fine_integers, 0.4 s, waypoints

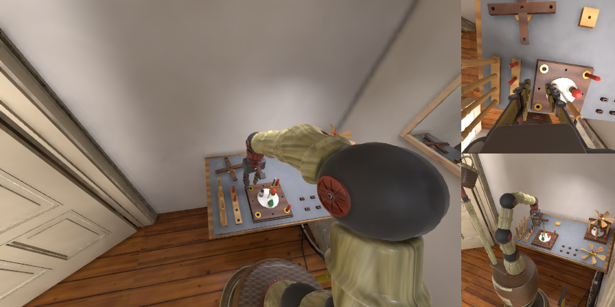R 495 99 154, 1 -1 -100, 35 -94 1, 34. Base. Camera 56 194 825, 69 1 -72, 2 -100 0
49513,9854,15414,30803,5583,78,3432,0,0,0

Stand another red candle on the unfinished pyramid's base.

46460,16840,14116,31293,2962,2,3433,7,0,1
